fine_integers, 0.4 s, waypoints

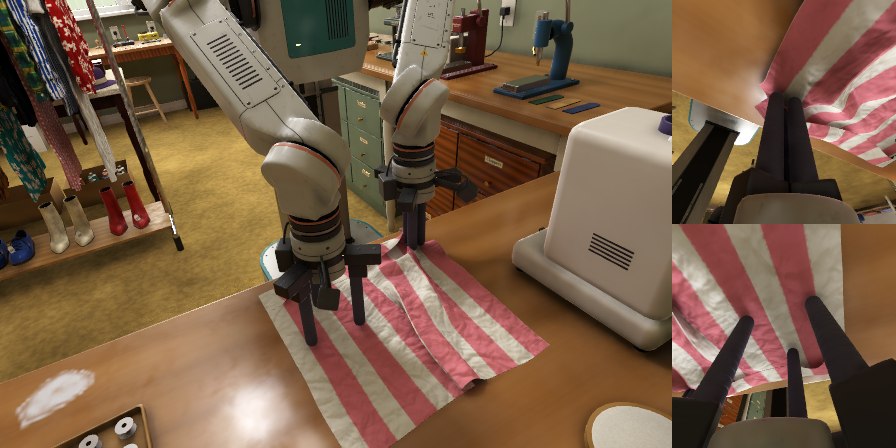R 750 -314 773, 0 0 -100, 48 -88 0, 70. L 668 -107 780, 1 0 -100, 71 -71 0, 8. Camera 1148 -458 1202, -78 33 -54, 45 89 -10
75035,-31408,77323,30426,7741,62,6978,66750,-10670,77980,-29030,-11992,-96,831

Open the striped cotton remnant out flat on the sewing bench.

69605,-32491,77081,30511,7290,-86,6987,62048,-11332,77979,-29020,-11991,-13,422
